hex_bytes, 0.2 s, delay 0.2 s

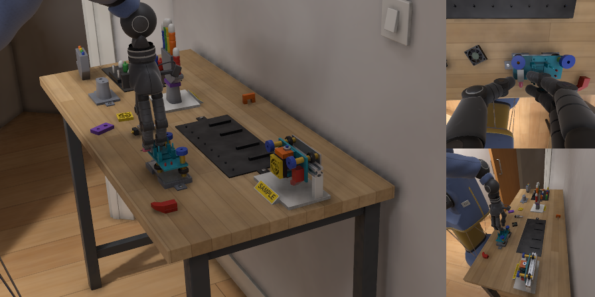R -198 675 1524, 1 100 -4, 34 -4 -94, 20, tips 0 -22 177, 15 20 178, -15 21 178. Base. Camera 759, -2 42 91, 100 5 0

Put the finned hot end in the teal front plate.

7FD8017C8800800800DDB800800800800800800800800800800800800
